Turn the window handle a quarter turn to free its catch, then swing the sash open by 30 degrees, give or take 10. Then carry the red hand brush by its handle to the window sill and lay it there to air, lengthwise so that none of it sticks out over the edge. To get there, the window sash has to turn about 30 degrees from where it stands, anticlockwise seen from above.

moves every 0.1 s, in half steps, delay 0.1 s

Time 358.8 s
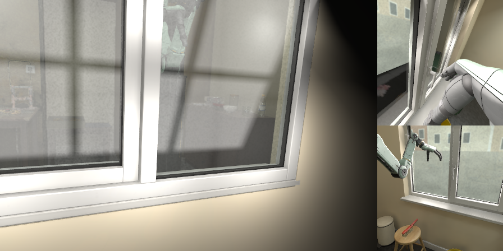C509 R480460508509591459419483444115t519487648i527625649m505626650r484626645e474481601

hold
R500502500
R500508500e500508500
R500518500e500518500
R500526500e500528500
R500532500e501534499
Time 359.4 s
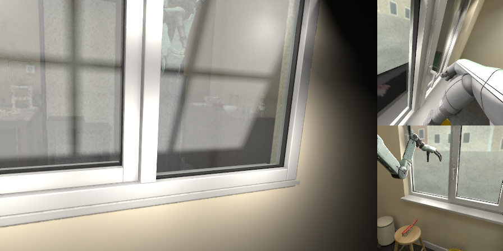C509 R480462508509591459419483444115t519487648i527625649m505626650r484626645e473483602

R500540500e500540500
R500548500e498544504
R499550501e497544505
R499542501e499542501
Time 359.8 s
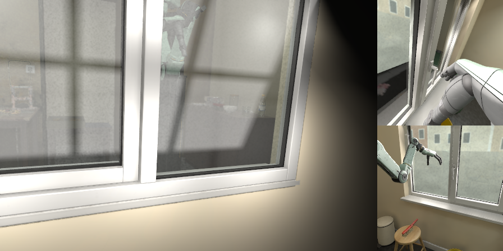C509 R480471508509591459419483444115t519487648i527625649m505626650r484626645e473491602

R500540500e500542500
R500540500e500540500
R500538500e500538500
R500538500e500538500
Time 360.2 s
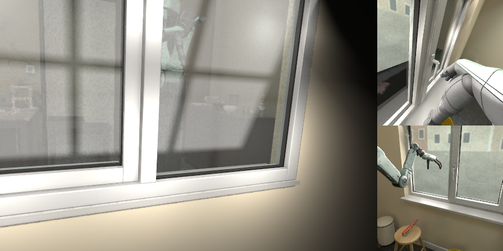C509 R480480508509591459419483444115t519487648i527625649m505626650r484626645e473501602

R500538500e500538500
R500538500e500538500
R500536500e501538499
R500538500e500540500
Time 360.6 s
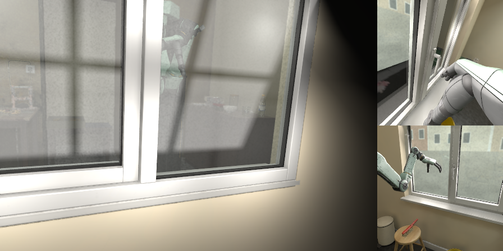C509 R480489508509591459419483444115t519487648i527625649m505626650r484626645e473509602

R500538500e500540500
R499538501e500540500
R499540501e500540500
R500540500e500540500
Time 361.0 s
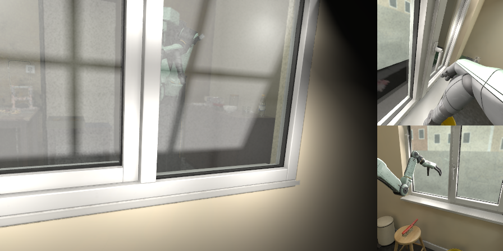C509 R480498509509591459419483444115t519487648i527625649m505626650r484626645e473518602

R500540500e500540500
R500538500e501538499
R500538500e500540500
R500540500e500540500
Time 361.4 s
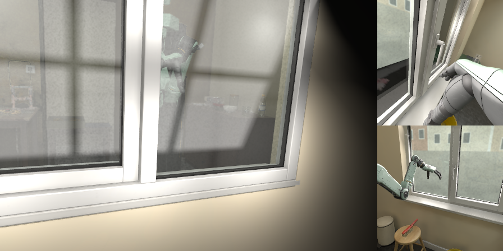C509 R480507509509591459419483444115t519487648i527625649m505626650r484626645e473527602

R500540500e500540500
R500540500e500540500
R500540500e500540500
R500538500e500540500
